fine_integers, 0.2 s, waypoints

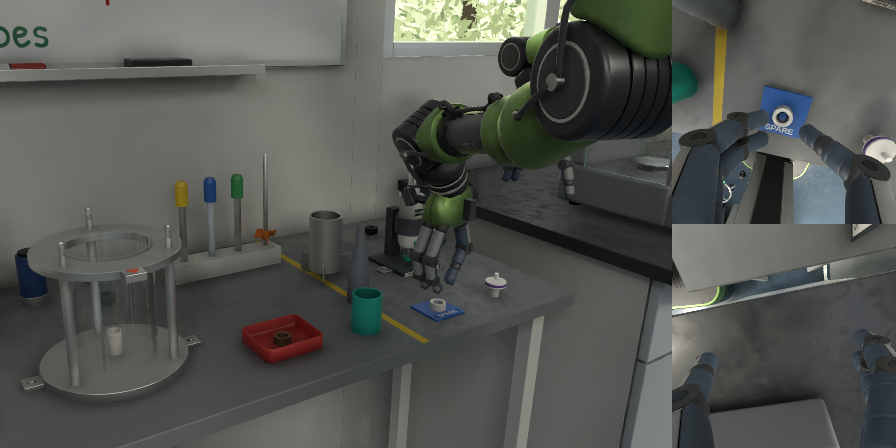R 599 -221 145, 0 0 -100, 100 0 0, 126, tips 0 -75 146, 12 74 147, -12 74 147. L 476 96 54, -1 5 -100, 24 -97 -5, 28, tips 0 23 145, 12 -23 147, -12 -22 146. Base. Camera -256 707 436, 83 -48 -31, -49 -87 3
59947,-22105,14486,-22206,-22202,28,12610,0,-7484,14559,1151,7361,14675,-1152,7361,14675,47600,9633,5353,-30674,-3698,22,2835,0,2320,14530,1152,-2251,14653,-1151,-2199,14640,0,0,0

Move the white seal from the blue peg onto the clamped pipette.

60014,-22098,14484,-22213,-22209,20,12610,0,-7483,14560,1152,7361,14675,-1151,7361,14675,47554,9852,3691,-30674,-3709,11,2805,0,2238,14523,1151,-2263,14647,-1152,-2196,14634,-12,-32,1
